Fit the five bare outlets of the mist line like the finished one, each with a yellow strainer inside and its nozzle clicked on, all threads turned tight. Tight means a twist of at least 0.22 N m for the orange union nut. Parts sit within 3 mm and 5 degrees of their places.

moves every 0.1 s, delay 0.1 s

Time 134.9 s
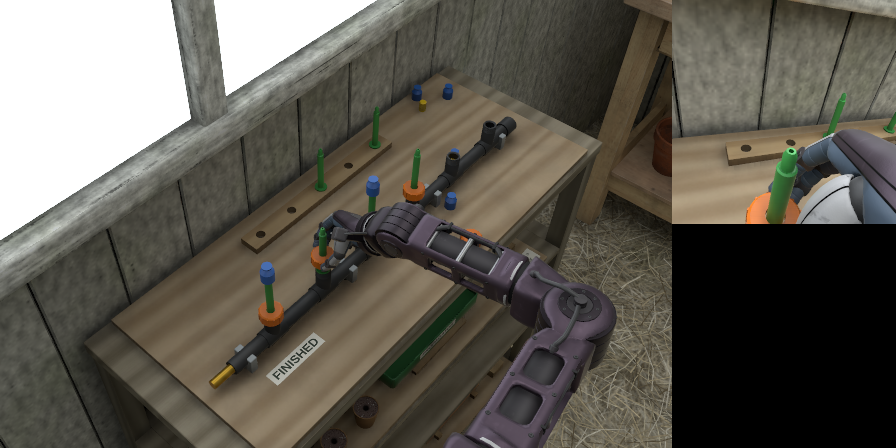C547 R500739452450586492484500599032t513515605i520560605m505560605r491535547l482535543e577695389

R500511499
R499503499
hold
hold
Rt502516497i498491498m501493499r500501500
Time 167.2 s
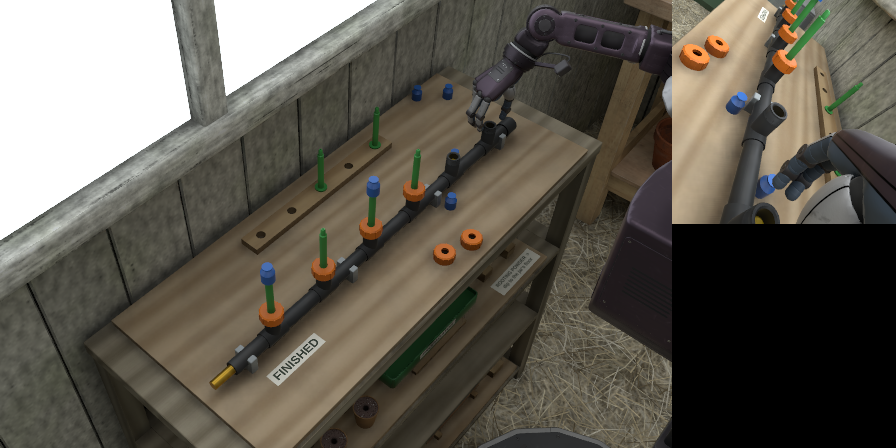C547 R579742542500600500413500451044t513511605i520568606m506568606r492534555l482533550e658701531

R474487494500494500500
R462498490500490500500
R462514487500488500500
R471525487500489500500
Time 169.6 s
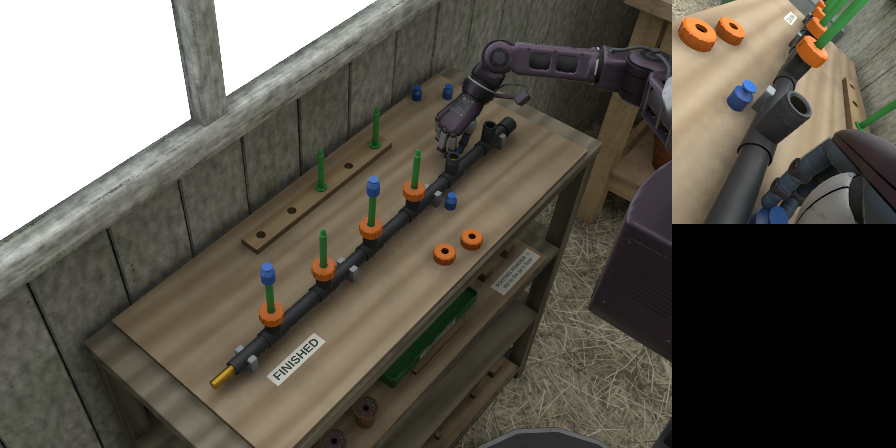C547 R563757535499600500422500437012t512524605i520547606m506549606r492534555l482533550e642709532

Rt501513497i499494498r500500498l500500499
Rm499498498l500500498
R499498499m499496498r500500498
R497490498i498494498m499494497r500500498l501500498
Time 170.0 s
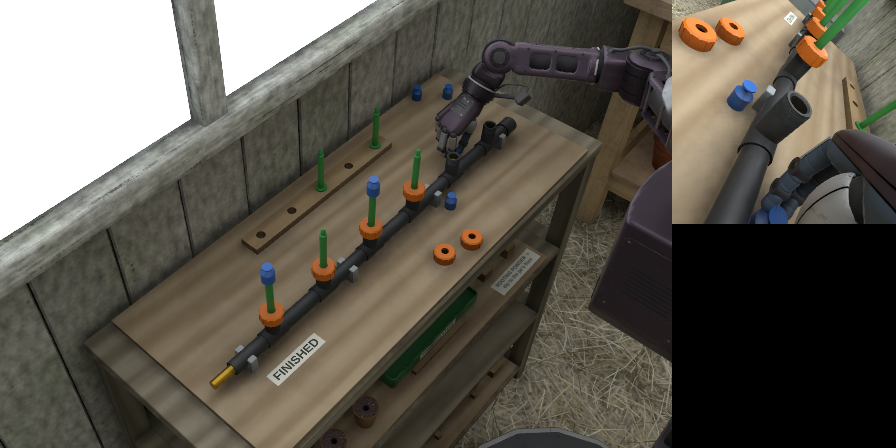C547 R563757535499600500422500437009t512527605i520546605m505550606r492534554l482533548e642709532

R493479498r500500498l501501498
R484467495500500501500t502510497r500500498
R475461491500500502500
R470458484500500503500r499500498l500500498
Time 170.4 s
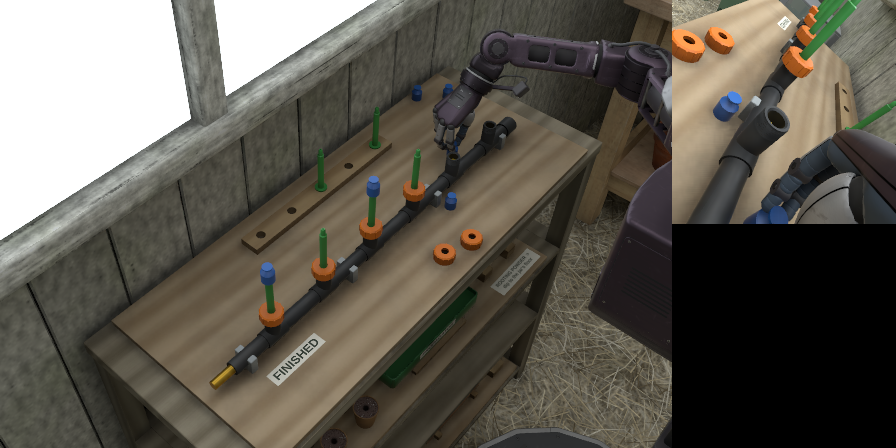C547 R559748535499600500422499437007t512528604i520545605m505549605r492534551l483534546e637706532

R471457478500500503500
R474457473500500503500e482482499
R477458470500500503500i499494498r500501498l500500498e483479499
R480459466500500504500
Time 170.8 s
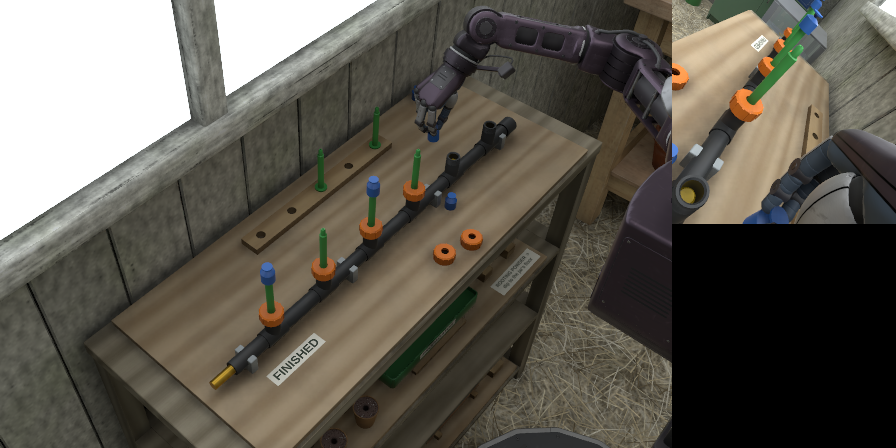C547 R548732526495600500422496437007t513528604i520546605m505549605r491534550l482534545e630698532

R483461463500500504500
R486462461500500503500
R488464460500500503500t501509498m500496499r500501499l500501500
R492467459499500503500
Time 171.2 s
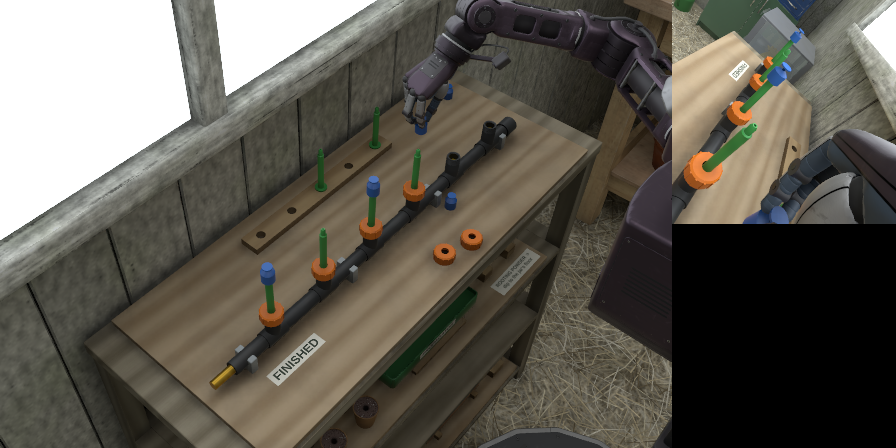C547 R541717512491600500423493437006t513528604i520545605m505549605r492535548l482534543e624692531

R495472460499500503500
R499485467
R501498475
R501503486e501498500
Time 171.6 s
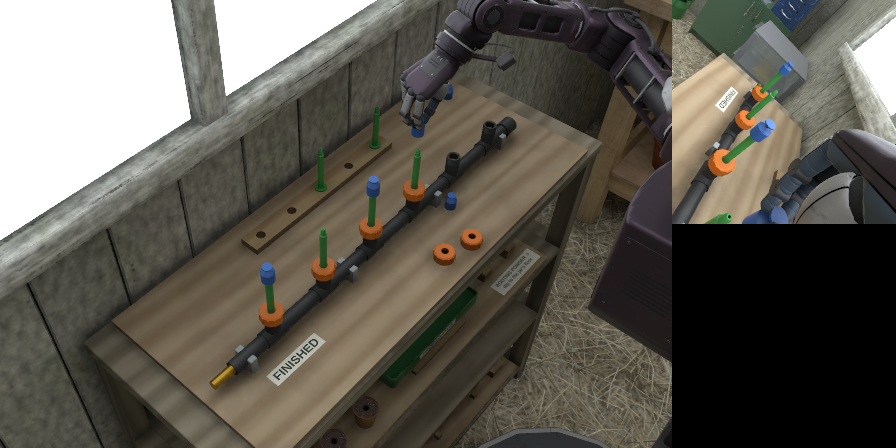C547 R539708498487599500423490437007t512528605i520545605m505549605r492536547l482535543e622688530

hold
hold
hold
R501506500
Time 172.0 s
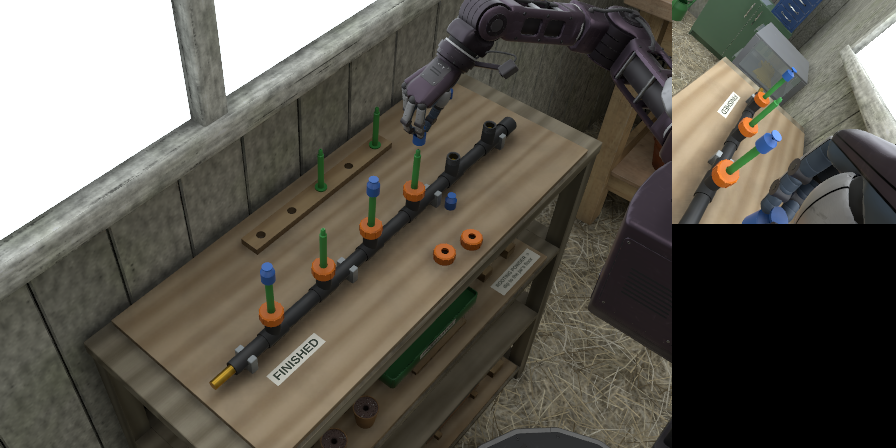C547 R540709496487599499423490437007t512528605i520545605m505549605r492536547l482535543e622688530

R501512500
R501515500
R500514499
R500512498t500509497i498493497
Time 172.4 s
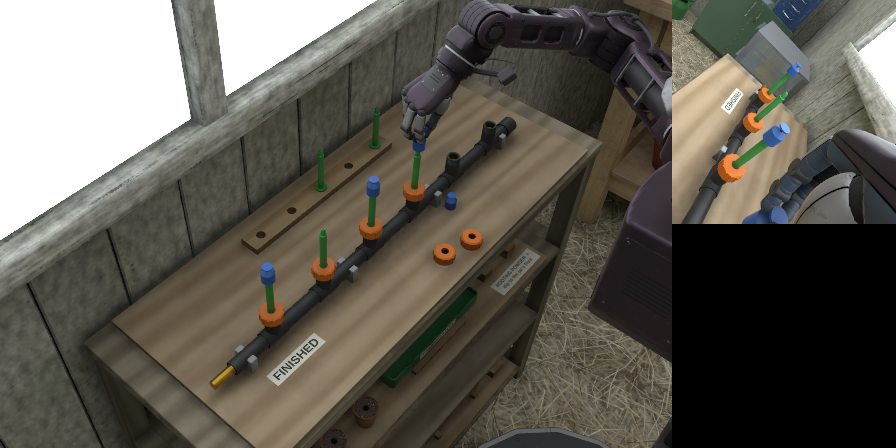C547 R540714497487599499423490437007t512528605i520545605m505549605r492536547l482535543e623691530

R500510498
R500510499t501510497
R500512500t502511497i498493497m500495498
R500513500t503513496i499494498m500494497
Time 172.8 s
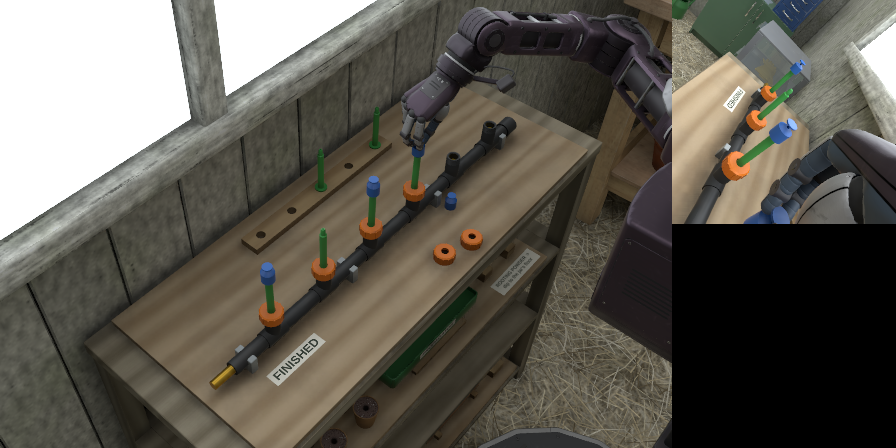C547 R540716496486599499423489437006t511528604i520545605m505549605r492536547l482535543e623692530

R500515501m500493497
R500512501
R500513500t503511497m500494498
R499510500t503512496
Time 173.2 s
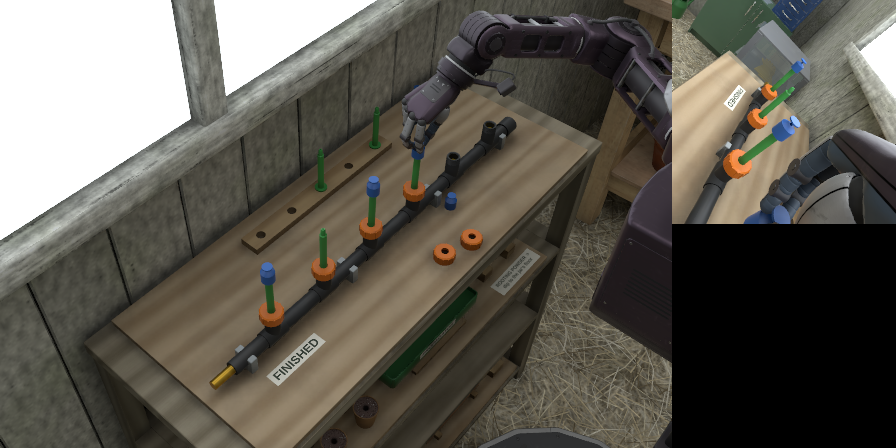C547 R540717497486599500423488437006t511529604i521545605m505550605r492536547l482535543e624693531

R499506500t503513496m500493498
R499502500
R500498500
R500497499
hold
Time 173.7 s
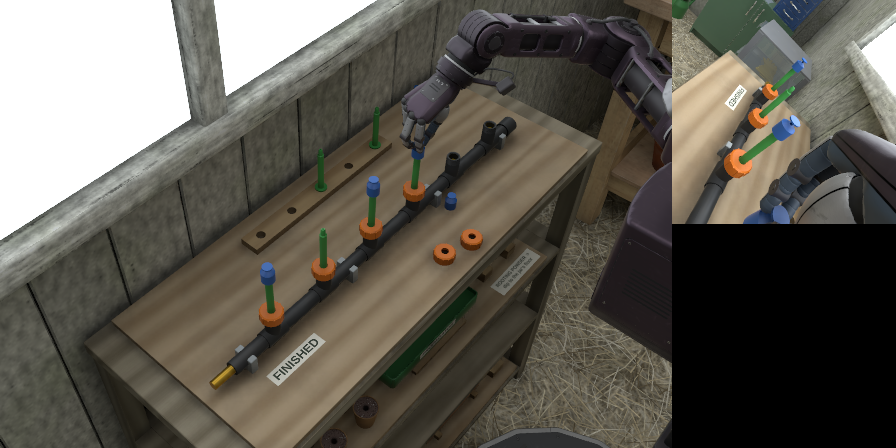C547 R540717497487599499423490437006t512529604i521545606m505550606r492536547l482535543e623693530

hold
Rt501506498i499496498m500496498
Rt499500500i500501500m500501500
Rt500498500i500503500m500503500
Rt500496500i500505500m500505500
Rt500490500i500514500m500510500r500500501l500500501
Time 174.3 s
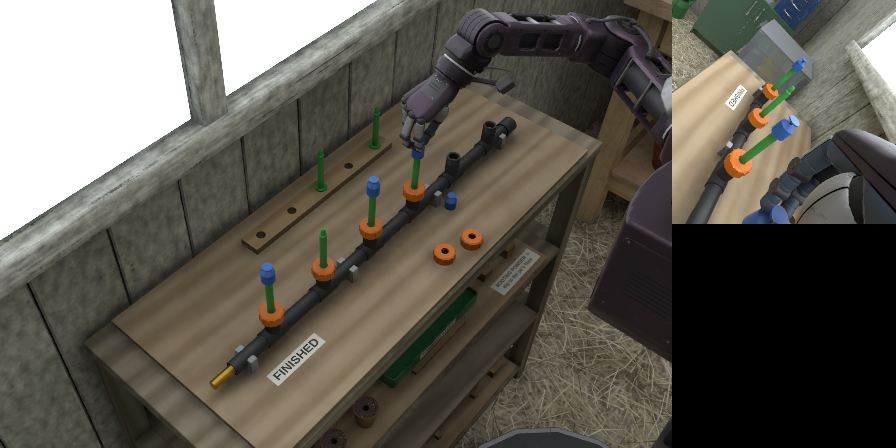C547 R540717497487599499423490437010t512527604i521547606m505552606r492536547l482535543e623692530

Rt501480499i500523499m500516499r500499504l501498502
Rt501486500i499517500m500512500r500499503l500498504
Rr500498505l500499503
Rt500499500i499501500m500502500r500499504l500500502
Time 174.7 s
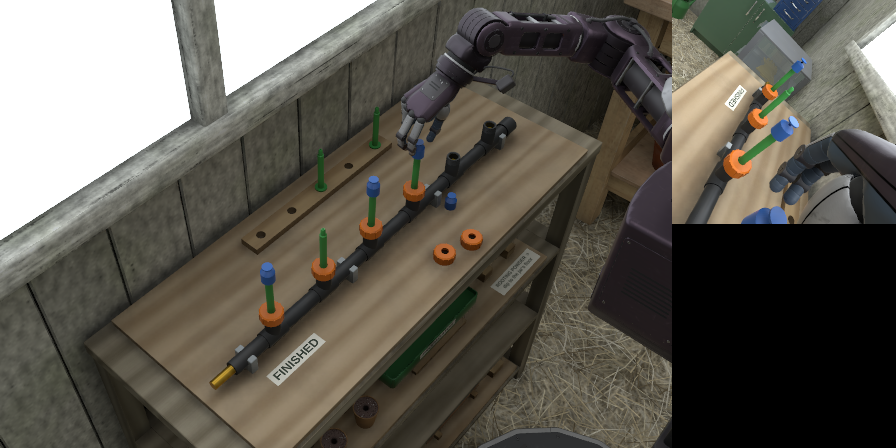C547 R540716497487599499423490437044t512511604i521568605m505567605r492535551l482533546e623692530

Rr500499504l500500501
R500500499r500500502l500500501
Rl500500501
Rr500500501l501500501
Rl501500501
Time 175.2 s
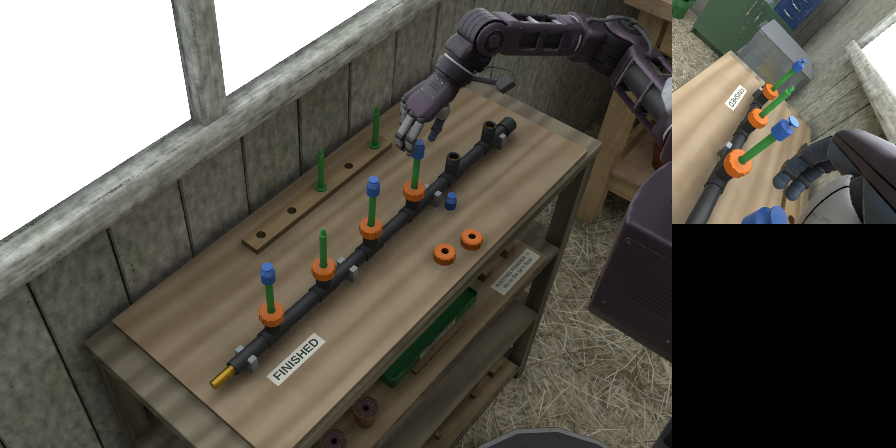C547 R540716497487599499423490437044t512511604i520568605m505568605r492534555l482533548e623692530

R502496497500499500500l500500501
R505488495500498500500l500500502
R515485490501495499500
R529489484501491498500e515491503
R539502485500488497500
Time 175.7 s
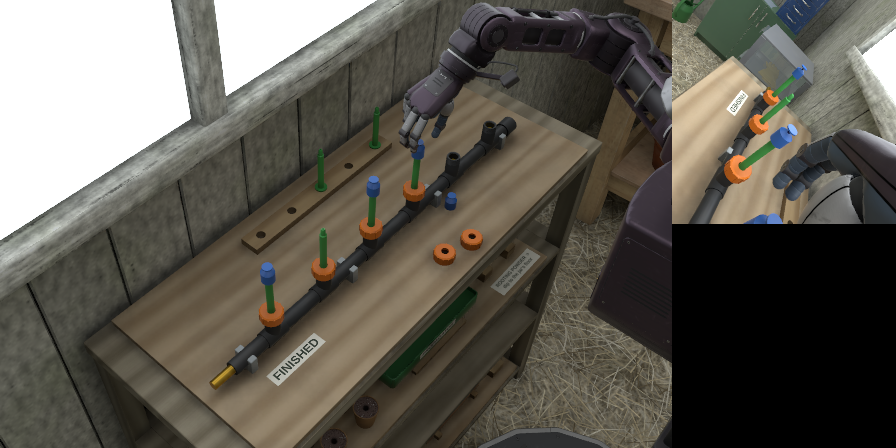C547 R544713495488599499426491434044t512511604i520568605m505568605r492534556l482533550e626690531

R542518491500486496500
R537533500500486496500
R529542507501485496500
R519546513501485496500
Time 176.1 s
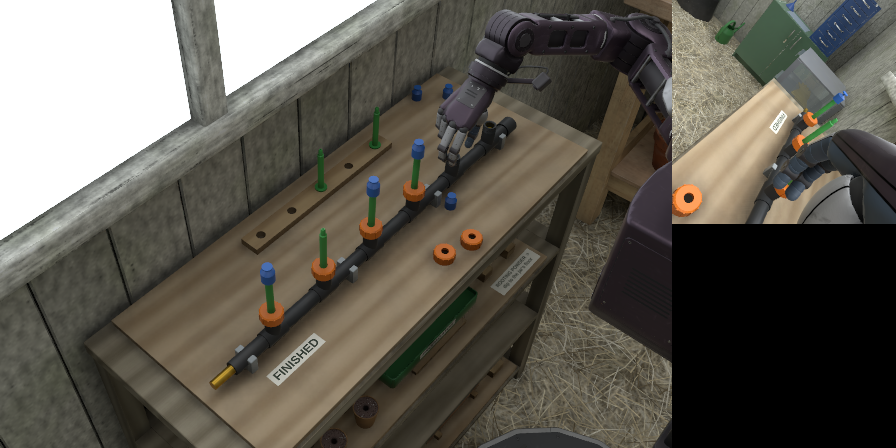C547 R559721493492600498438494421044t512511604i520568605m505568605r492534556l482533550e636696533

R510548517501485496500e504521499
R502548519502486496500e498513499
R495545519502486497500e487508498
R491538517502488498500e483503498
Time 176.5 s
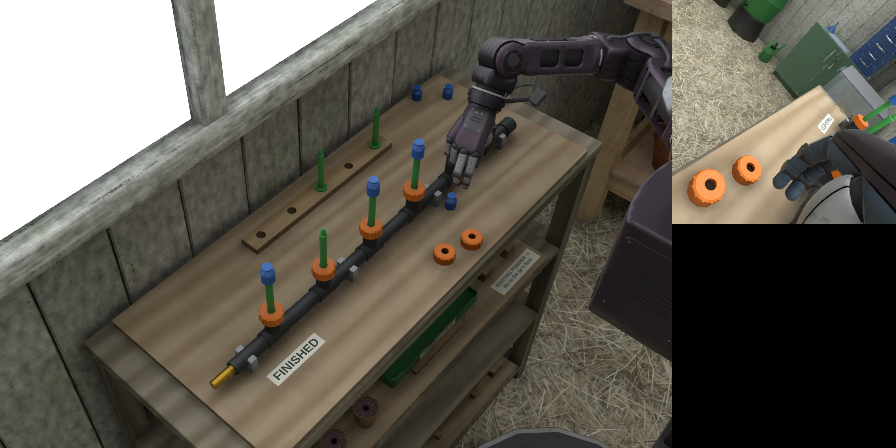C547 R563739500498600499455498411044t512511604i520568605m505568605r492534556l482533550e635702532

R489530514501492498500e482504497
R491519510501496499500e487502498
R495508504e495501499
Re499500500
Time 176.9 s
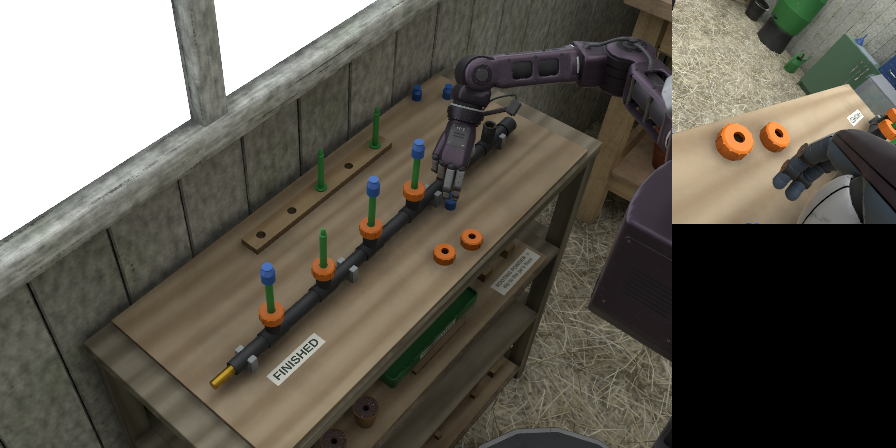C547 R559750505500600499464499407044t512511604i520568605m505568605r492534556l482533550e630703531

hold
hold
R500508498501500500500t500505500i500495500m500495500
R500516498
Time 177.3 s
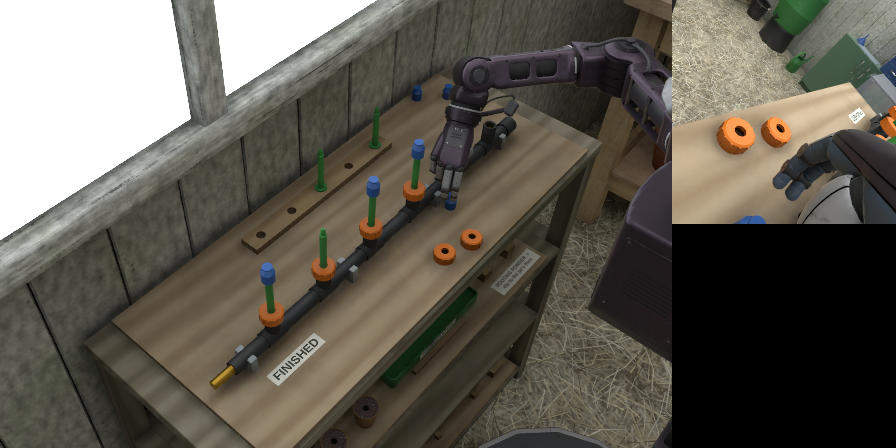C547 R559750505500600500464500407044t512511604i520568605m505568605r492534556l482533550e630704531

R500519498t500505500i500495500m500495500
R499515498t500504500i500495500m500495500
R500510498t500504500i500495500m500495500
Ri500495500m500495500
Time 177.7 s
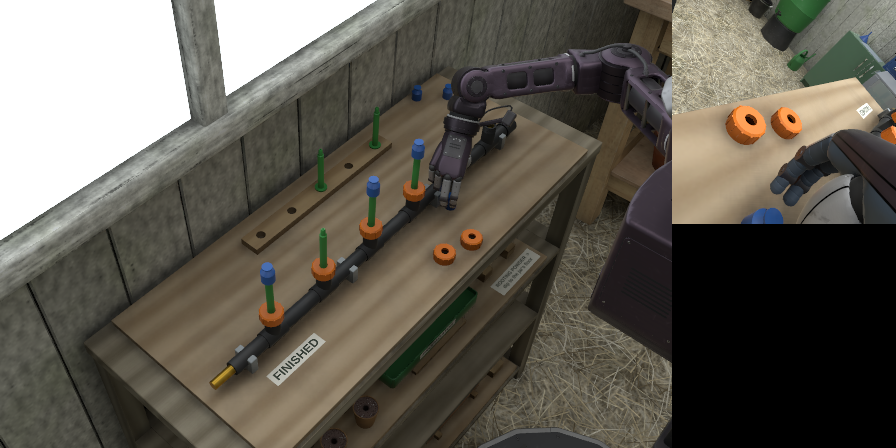C547 R559757505500600500464500407031t512517604i520561605m505561605r492534556l482533550e630707531

Rt500503500i500495500m500495500
Rt500503500i500495500m500495500
Rt500504500i500495500m500495500
Rt500504500i500495500m500494500
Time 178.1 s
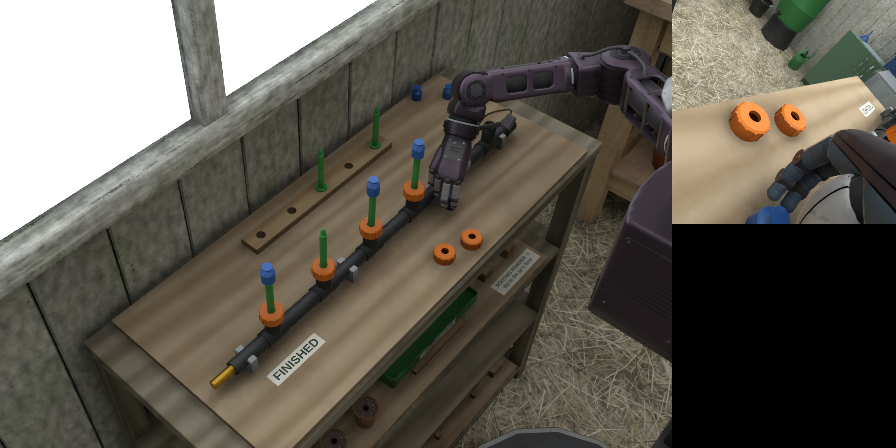C547 R559757505500600500464500407022t513520604i520555605m505555605r492534556l482533550e630707531

Rt500504500i500495500m500494500
Rt500504500i500495500m500494500
Rt500504500i500494500m500494500
Rt500499500i500494500m500500499
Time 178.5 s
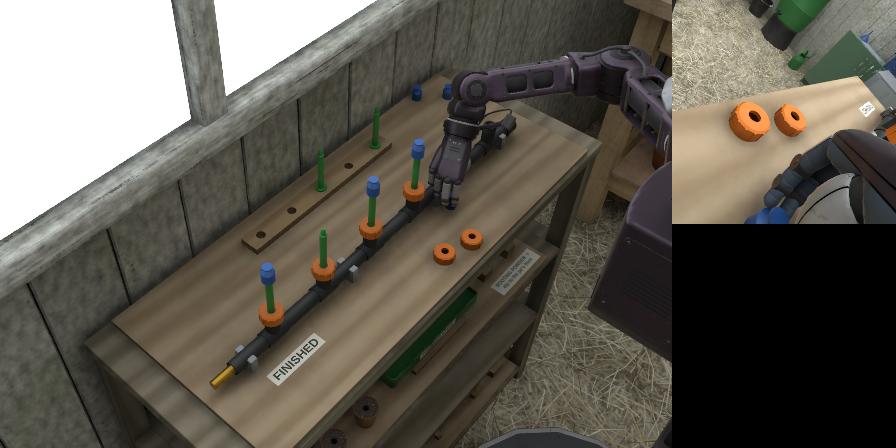C547 R559757505500600500464500407013t513524605i520549606m506549606r492534556l482533550e630707531

Ri500494500
Rt500506499i499498499m500496498
Rt501511498i499497498m499494499r500500498l500500498
R500499499i499497498m499494499
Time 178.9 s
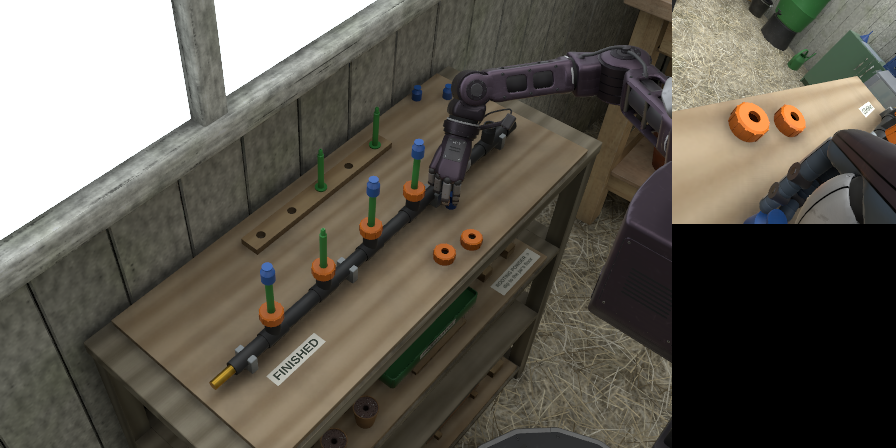C547 R559757505500600500464500407010t513523605i520544606m506548605r492534556l482533550e630707531

R503492496500502500500t501513497i499497498m499492498r500500497l501500498
R506483492500504500500i499497498m500492497l501500498
R509473480500509502500i499497498r500500498
R509468470500515503500i500498498r500500498l500500498
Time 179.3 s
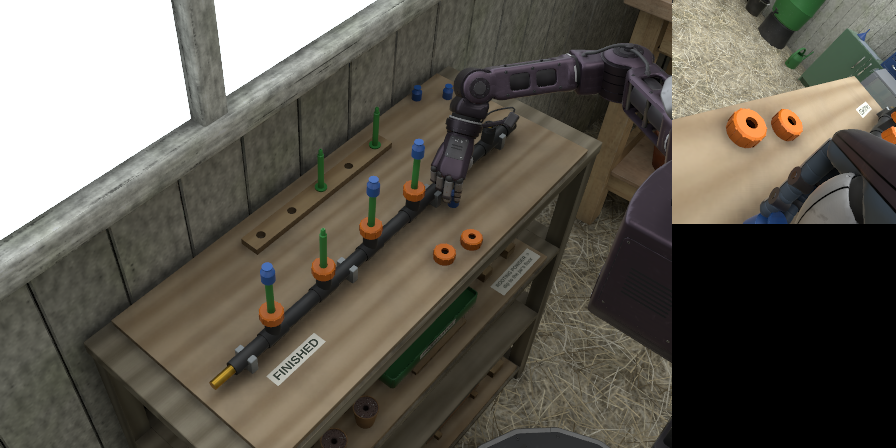C547 R560753503500600500461500408008t512524605i519543606m505547607r492534553l483533547e633705532

R503465463500518503500
R493464463500519503500t503515496i499498498m499491495r500500498l500500498e501477502
R482465464500518503500t503516496i499497498r500500498
R475467466500519503500t503517495i499497498m499490495r500500498l500501498
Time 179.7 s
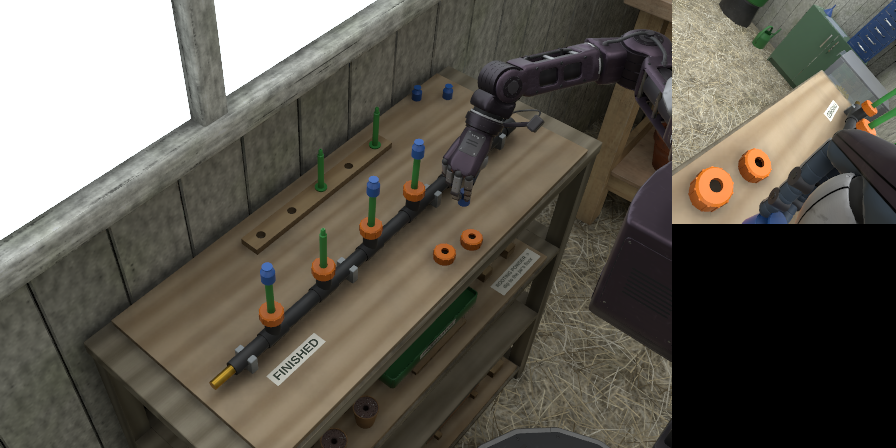C547 R560740490495600502440499420008t512524605i520543606m505547607r492533551l482533545e634696533

R470468467500519503500t502513497i500499499m500492496r500501498
R467469468500520503500i500499498m500492495
R463471469500520503500l500501499
R460472470500520502500t502512497i499497498m500491495r500501499
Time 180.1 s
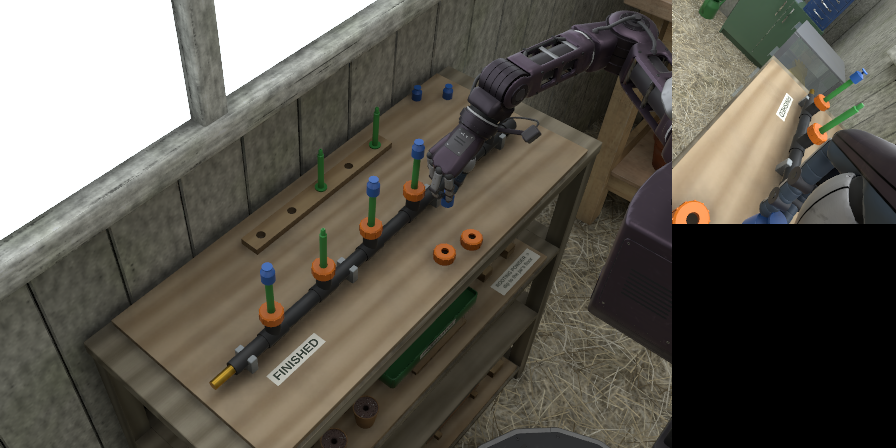C547 R548728478492600504422496438008t512525605i520544606m505548607r492534548l482534544e620687529

R458474471499520502500t501512496m499489494
R457476472499520502500t501513496i498496499m499488494
R456479473500520503500t501514495i498495498m499487493r499501499e456478471
R456481474500519502500t501514495i498494497m500490495e458478467
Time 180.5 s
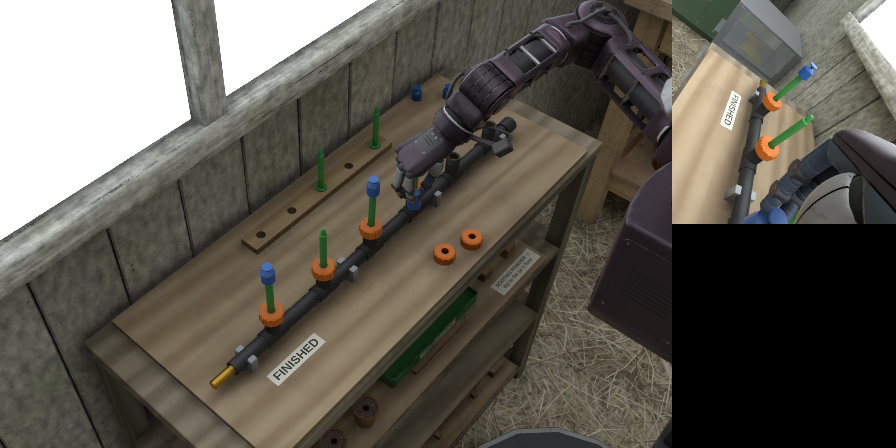C547 R532718467491599505408494460007t513527605i520545605m505548607r492535548l482535543e603678519

R456482475500519502500
R455484476499519502500
R455486477499519502500
R457489479499517502500
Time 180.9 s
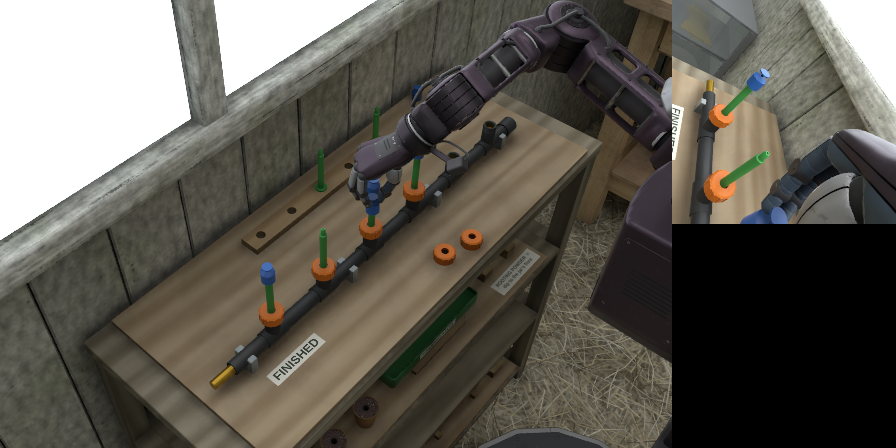C547 R514711458491599507402492485007t513527604i520545605m506548607r491536547l482535543e587672504

R463495482500513502500
R471500486500509501500
R484501492
hold
